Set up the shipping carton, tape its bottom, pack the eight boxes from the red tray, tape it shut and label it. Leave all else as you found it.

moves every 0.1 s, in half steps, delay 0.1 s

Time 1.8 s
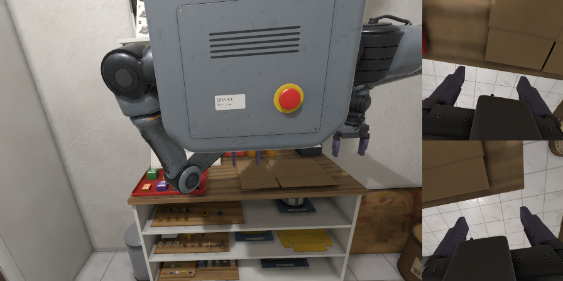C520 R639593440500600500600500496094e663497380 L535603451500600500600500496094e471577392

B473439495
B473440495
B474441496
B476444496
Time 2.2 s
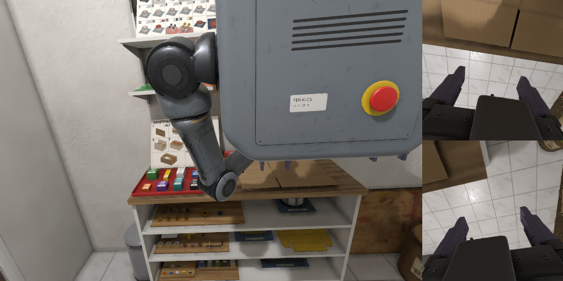C520 R667593425500600500600500495094e690497365 L563603438500600500600500495094e498577380

B478450496
B481456497
B484462498
B487470498
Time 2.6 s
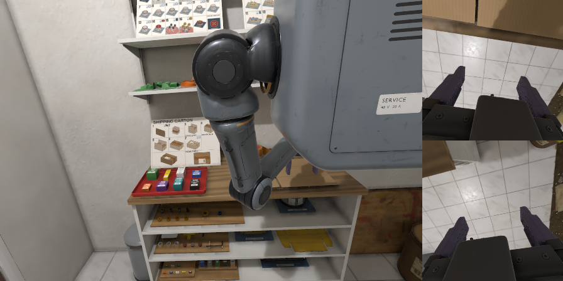C520 R689593413500600500600500494094e712497352 L585603427500600500600500494094e521577369

B491478498
B495487499
hold
hold
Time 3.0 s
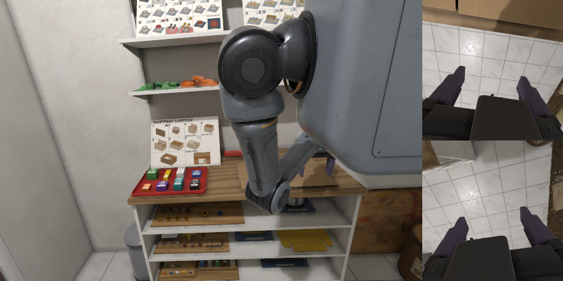C520 R697593408500600500600500493094e722497346 L594603423500600500600500493094e531577364

hold
hold
hold
hold
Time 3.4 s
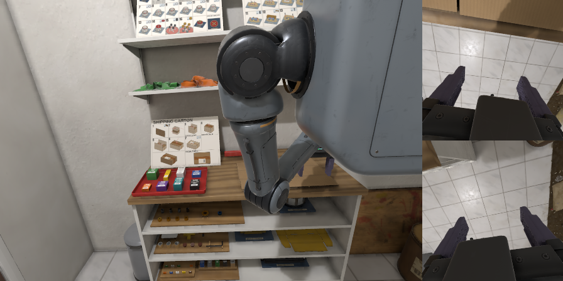C520 R697593409500600500600500493094e722497346 L593603424500600500600500493094e531577364

hold
R500500500500500500460 L453510524
R500500500500500500460 L404520547500498500500
R496502500500500500460 L383526556
L387524555500498500500
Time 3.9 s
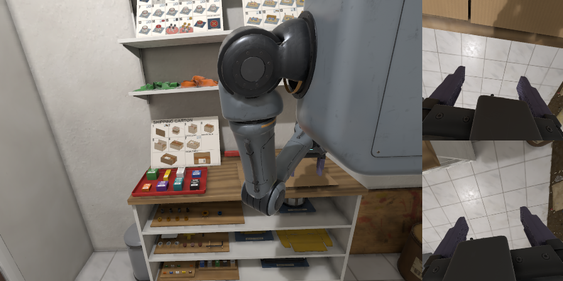C520 R697593409500600500600500493094e722497346 L583605429500600500600500494094e527578363

R502498500500500500460 L391524555e482504491
R502498500500500500460 L389524555500498502469e498502492
R500500500500500500460 L388524553e508500498
R500500500500500500462 L389524555502498500460e511496512
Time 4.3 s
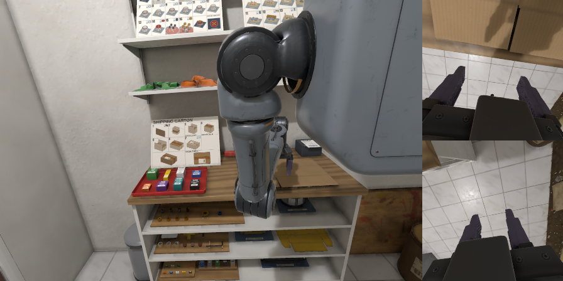C520 R697593409500600500600500493038e722497346 L558611441500600500600500495094e524579361

L389524555502498500460e503494524
L388524553500498502460e486492535
L389524555500498502460
L396522553500498500460
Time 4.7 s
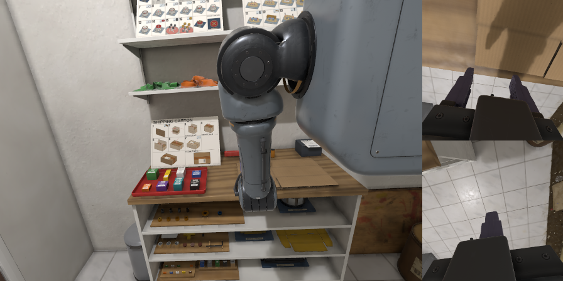C520 R697593409500600500600500493000e722497346 L534616453500600500600500497059e524578366

L435512531500498500460
L480502509502498502460
L502502500502500502463
hold
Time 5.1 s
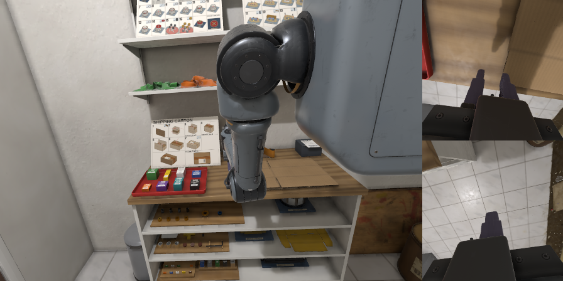C520 R697593409500600500600500493000e722497346 L519619461500600500600500498023e519576372

L500498500500500500500
L500498500
hold
hold
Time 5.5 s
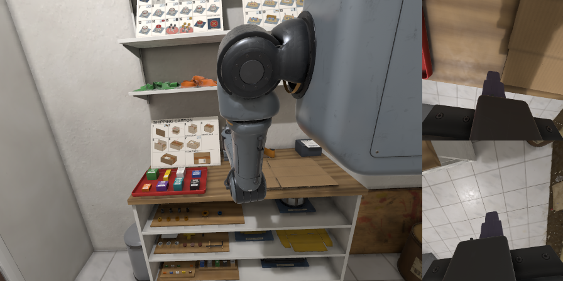C520 R697593409500600500600500493000e722497346 L519619461500600500600500498000e519576372

hold
R500500502
R500500506502498498500
R499500516504492498500
R497498530506486496500
R494496542508482494500
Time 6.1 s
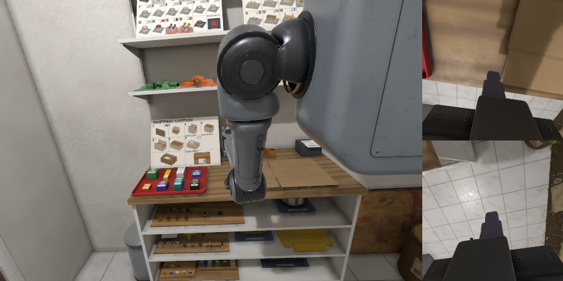C520 R697593410501600501600499496000e722497347 L519619461500600500600500498000e519576372

R491496555512476491500e494504532
R483496565514472489500e492508536 Le502504502
R476496575516468489500e488510543 Le502498502
R464496586518462489500e484510547
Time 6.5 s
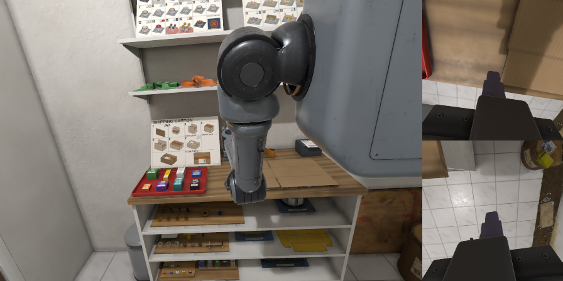C520 R695593422507599510599492513000e721497354 L519619461500600500600500498000e519577372

R452498592519460489500e481518553 Le500498500
R439496597521458489500e475526555
R423498600521456489500e471534559
R407500599523456489500e465546560
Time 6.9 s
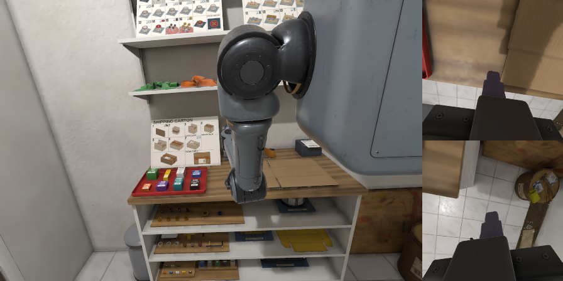C520 R683592445509595528587479544000e715503370 L519619461500600500600500498000e519576372

R393500597525456489500e463554556
R384500590526458491500e456560552
R378502582526462493500e450570546
R373504574524468495500e446580539
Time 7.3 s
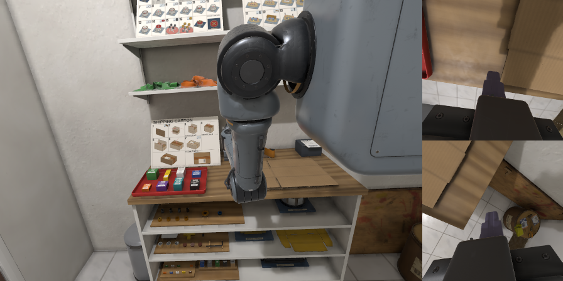C520 R662592464505589545570465562000e708512379 L519619461500600500600500498000e519576372

R375504562522472495500e439588531
R384508550520478495500e437594517
R400512539516486497500e432598505
R415514532512498497500e426600496
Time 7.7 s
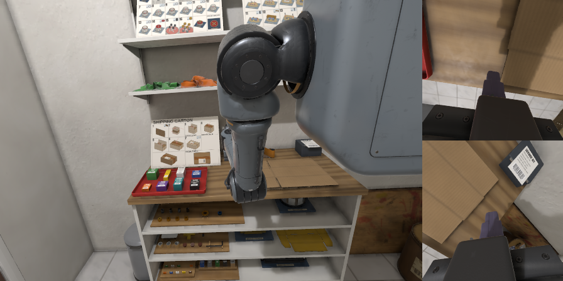C520 R633594479497580560553450569000e690536387 L519619461500600500600500498000e519576372

R437512527510514498500e415598490
R463506522504532498500e411586488
R489502513498546498500e409570490
R504500498492554500500e411556490
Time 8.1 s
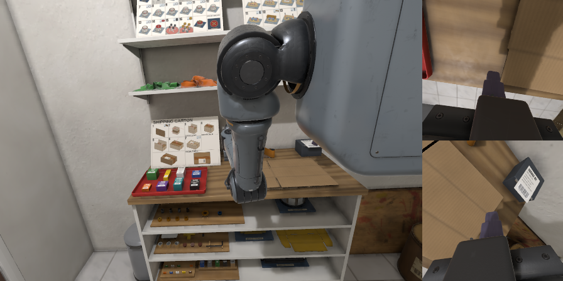C520 R621596485505577563559447561000e676552386 L519619461500600500600500498000e519576372

R513506481484558505500e413550486
R523514471478556509500e419542480
R533520470477550513500e435536475
R543526472477542519500
